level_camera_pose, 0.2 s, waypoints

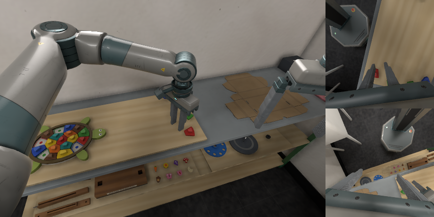R 314 310 246, 0 100 0, -98 0 20, 128. L 58 494 404, -1 100 -1, -64 0 77, 33. Base. Camera 572, 0 71 71, 100 0 0
R578578312500600500402500520128 L514624351499600499436500577033 B500500500

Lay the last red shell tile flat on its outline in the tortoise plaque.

R579578311 L528628353500600500443499582033
